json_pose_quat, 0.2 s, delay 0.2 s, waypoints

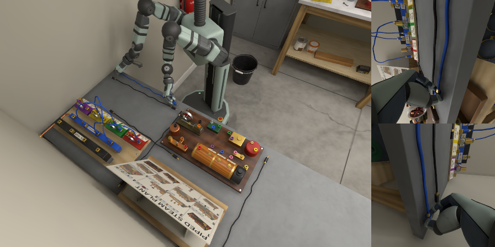R 579 -222 11, 28 -59 -76, 90 43 0, 3, tips 13 28 103, 14 50 104, 6 37 54, -8 35 48. L 376 217 12, -26 59 -76, -91 -42 -1, 2, tips 12 -30 105, 13 -52 107, 5 -37 62, -9 -34 55. Base. Camera 644 927 994, -22 -47 -86, -87 50 -5
{"right": {"position": [0.579, -0.222, 0.011], "rotation": [0.294, 0.502, 0.791, -0.186], "gripper": 0.003, "thumb": [0.013, 0.028, 0.103], "index": [0.014, 0.050, 0.104], "middle": [0.006, 0.037, 0.054], "ring": [-0.008, 0.035, 0.048]}, "left": {"position": [0.376, 0.217, 0.012], "rotation": [0.188, -0.791, 0.506, 0.287], "gripper": 0.002, "thumb": [0.012, -0.030, 0.105], "index": [0.013, -0.052, 0.107], "middle": [0.005, -0.037, 0.062], "ring": [-0.009, -0.034, 0.055]}, "base": [0.000, 0.000, 0.000]}

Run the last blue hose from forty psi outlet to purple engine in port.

{"right": {"position": [0.579, -0.221, 0.015], "rotation": [0.294, 0.502, 0.792, -0.187], "gripper": 0.000, "thumb": [0.014, 0.040, 0.099], "index": [0.015, 0.039, 0.100], "middle": [0.006, 0.038, 0.052]}, "left": {"position": [0.376, 0.216, 0.014], "rotation": [0.183, -0.791, 0.508, 0.287], "gripper": 0.000, "thumb": [0.015, -0.054, 0.093], "index": [0.018, -0.024, 0.092], "middle": [0.005, -0.037, 0.058], "ring": [-0.009, -0.034, 0.052]}, "base": [0.000, 0.000, 0.001]}
